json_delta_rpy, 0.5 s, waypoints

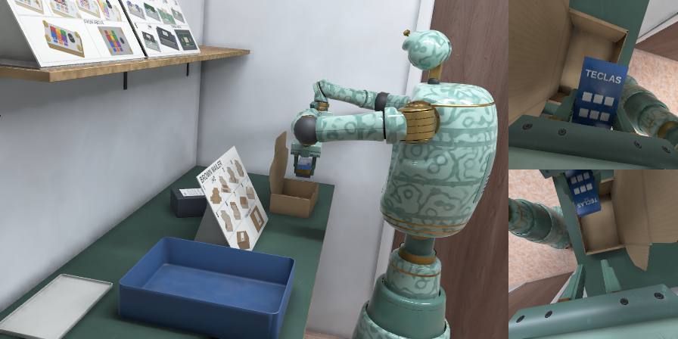R 490 -200 1078, -4 21 -98, 98 22 1, 30. L 463 -30 987, 4 -19 -98, -96 -28 1, 53. Base. Camera -154 1709 1499, 41 -87 -27, -89 -45 8

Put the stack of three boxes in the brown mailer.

{"right": {"position": {"x": -0.4, "y": 0.2, "z": 0.2}}, "left": {"position": {"x": 29.8, "y": -43.0, "z": -93.8}, "rotation": {"roll": -0.2, "pitch": -0.7, "yaw": -5.1}, "grip": 0.40}}
